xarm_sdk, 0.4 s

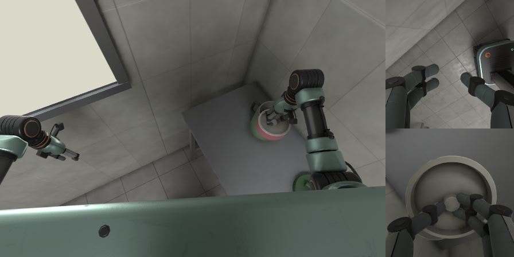R 482 -364 987, -1 0 -100, 0 100 0, 11, tips 0 -14 144, 12 17 146, -12 11 146. L 382 452 970, 0 0 -100, -29 -96 0, 31, tips 0 25 145, 12 -24 146, -12 -23 146. Base. Camera 117 -3 1658, 46 -3 -89, -6 -100 0
right.set_servo_cartesian([482.0, -363.8, 987.4, 179.8, -0.3, 179.9])
right.set_gripper_position(73)
right.move_thumb(0.0, -13.8, 143.8)
right.move_index(11.5, 17.4, 146.3)
right.move_middle(-11.5, 11.1, 145.6)
left.set_servo_cartesian([381.7, 451.5, 969.8, -179.9, 0.1, -16.9])
left.set_gripper_position(209)
left.move_thumb(0.0, 24.7, 145.1)
left.move_index(11.5, -23.6, 146.4)
left.move_middle(-11.5, -23.3, 146.4)
base.move(0.0, 0.0, 0.0)

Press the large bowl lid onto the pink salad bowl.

right.set_servo_cartesian([556.7, -408.2, 983.9, 180.1, -0.1, 179.9])
right.set_gripper_position(4)
right.move_thumb(0.0, 14.8, 127.8)
right.move_index(11.5, -8.2, 134.8)
right.move_middle(-11.5, -10.5, 134.6)
left.set_servo_cartesian([381.3, 451.8, 969.6, -179.9, 0.1, -16.9])
left.set_gripper_position(211)
left.move_thumb(0.0, 24.8, 145.0)
left.move_index(11.5, -23.5, 146.4)
left.move_middle(-11.5, -23.2, 146.4)
